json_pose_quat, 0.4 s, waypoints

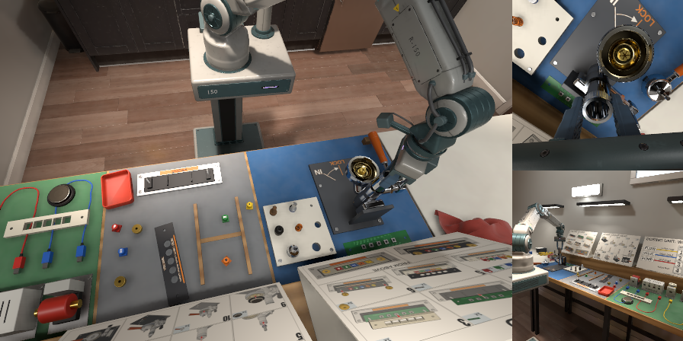R 606 325 198, 0 0 -100, -75 66 0, 34. Base. Camera 826 -71 707, -48 14 -87, 18 98 6
{"arm": {"position": [0.606, 0.325, 0.198], "rotation": [0.000, 0.411, -0.912, -0.002], "gripper": 0.034}, "base": [0.000, 0.000, 0.000]}

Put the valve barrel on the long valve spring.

{"arm": {"position": [0.607, 0.325, 0.196], "gripper": 0.049}}
